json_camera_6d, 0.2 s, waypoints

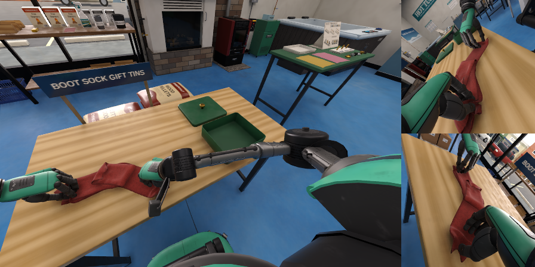R -159 179 466, -9 67 74, -93 -32 17, 29, tips 14 21 125, 21 65 126, 4 65 126, -12 65 122, -27 71 110. L -420 196 432, 11 59 80, -81 52 -27, 1, tips 14 -36 125, 22 -51 126, 4 -52 126, -13 -47 122, -27 -49 109. Base. Camera 487, 5 -68 -73
{"right": {"position": [-0.159, 0.179, 0.466], "rotation": [-0.349, 0.676, -0.649, -0.933, -0.317, 0.172], "gripper": 0.029, "thumb": [0.014, 0.021, 0.125], "index": [0.021, 0.065, 0.126], "middle": [0.004, 0.065, 0.126], "ring": [-0.012, 0.065, 0.122], "little": [-0.027, 0.071, 0.110]}, "left": {"position": [-0.420, 0.196, 0.432], "rotation": [0.576, 0.622, -0.530, -0.811, 0.519, -0.271], "gripper": 0.001, "thumb": [0.014, -0.036, 0.125], "index": [0.022, -0.051, 0.126], "middle": [0.004, -0.052, 0.126], "ring": [-0.013, -0.047, 0.122], "little": [-0.027, -0.049, 0.109]}, "base": [0.000, 0.000, 0.000]}

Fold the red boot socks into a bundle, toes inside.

{"right": {"position": [-0.163, 0.181, 0.472], "rotation": [-0.350, 0.675, -0.650, -0.932, -0.322, 0.168], "gripper": 0.013, "thumb": [0.015, 0.022, 0.125], "index": [0.021, 0.059, 0.126], "middle": [0.004, 0.059, 0.126], "ring": [-0.012, 0.059, 0.122], "little": [-0.027, 0.066, 0.110]}, "left": {"position": [-0.420, 0.198, 0.434], "rotation": [0.575, 0.619, -0.535, -0.811, 0.520, -0.270], "gripper": 0.000, "thumb": [0.020, -0.074, 0.106], "index": [0.019, -0.031, 0.116], "middle": [0.005, -0.041, 0.120], "ring": [-0.013, -0.048, 0.122], "little": [-0.027, -0.049, 0.109]}, "base": [0.000, 0.000, 0.000]}
